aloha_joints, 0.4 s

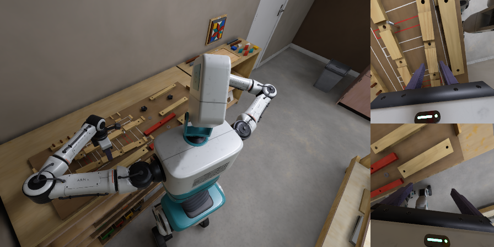R joints 112 70 -95 122 -75 100 -110, 360 -301 157, 0 0 -100, -30 -96 0, 128. L joints 105 75 -104 125 93 -88 -34, 358 324 71, 0 0 -100, -99 -13 0, 49. Torso joints 372. Base. Camera -257 309 984, 52 -39 -76, -50 -86 11
[1.841, 1.312, -1.822, 2.174, 1.630, -1.543, -0.588, 0.39, 1.951, 1.215, -1.651, 2.129, -1.314, 1.737, -1.912, 1.00, 0.372, 0.000, 0.000, 0.000]

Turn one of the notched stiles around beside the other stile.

[1.790, 1.314, -1.845, 2.178, 1.578, -1.490, -0.584, 0.39, 1.951, 1.215, -1.651, 2.129, -1.313, 1.737, -1.912, 1.00, 0.372, 0.000, 0.000, 0.000]
